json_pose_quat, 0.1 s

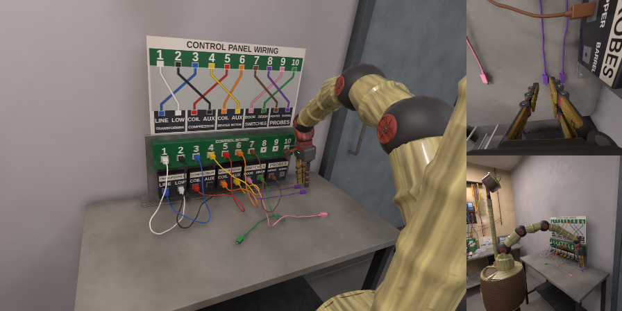R 777 -254 67, 2 -22 -98, 100 4 1, 25. Base. Camera -116 371 612, 87 -28 -40, -27 -96 8
{"arm": {"position": [0.777, -0.254, 0.067], "rotation": [0.081, 0.687, 0.718, -0.073], "gripper": 0.025}, "base": [0.000, 0.000, 0.000]}

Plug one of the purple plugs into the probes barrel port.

{"arm": {"position": [0.777, -0.253, 0.067], "rotation": [0.082, 0.686, 0.719, -0.072]}}
